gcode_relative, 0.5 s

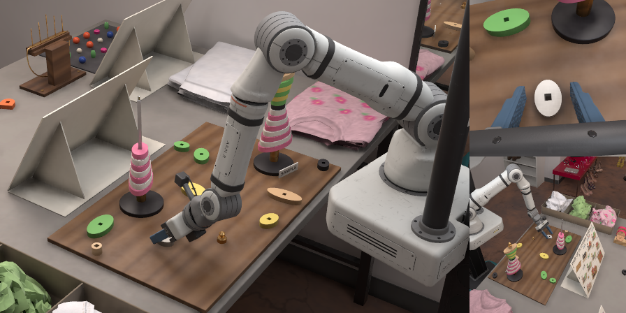R 441 421 40, 71 6 -70, 8 -100 -1, 56. Camera -638 1394 1144, 57 -63 -52, -73 -69 4

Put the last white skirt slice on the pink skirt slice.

G91 G1 X0.5 Y-0.1 Z-8.2 A-0.1 B0.0 C-0.1 S9.8
